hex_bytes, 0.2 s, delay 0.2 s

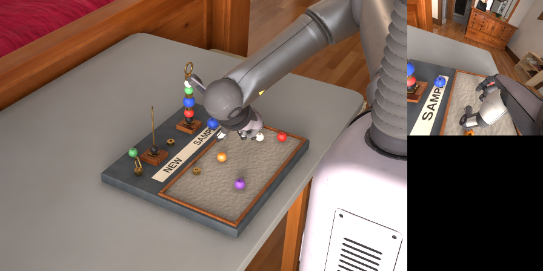R 66 662 965, -27 90 34, 84 5 53, 23, tips 14 15 91, 13 65 92, 5 37 62, -9 34 55. Base. Camera 713, 0 57 82, 100 -1 0

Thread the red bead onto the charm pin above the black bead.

81093A81069378BB71B4D800800800800800800800800800800800800800800800
